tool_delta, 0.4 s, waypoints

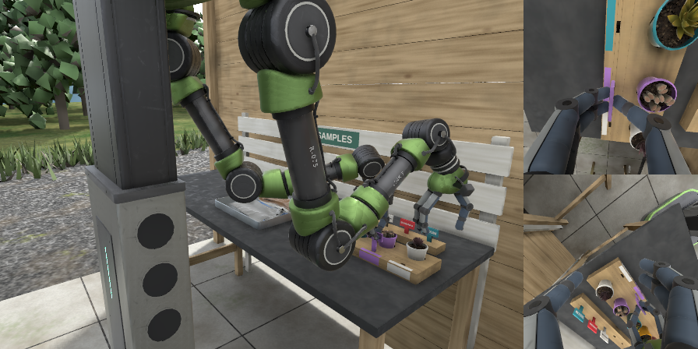R 438 333 773, 0 100 0, -99 0 -14, 79, tips 0 -49 145, 12 48 146, -12 47 147. L 336 428 940, -5 100 -3, 82 6 58, 0, tips 0 10 145, 12 -7 147, -12 -7 147. Base. Camera 1320, 0 25 97, 100 1 0

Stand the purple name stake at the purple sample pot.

R500500500500500500501t500500500i500500500m500500500 L500501507t500488495i500511495m500510495 B500500500
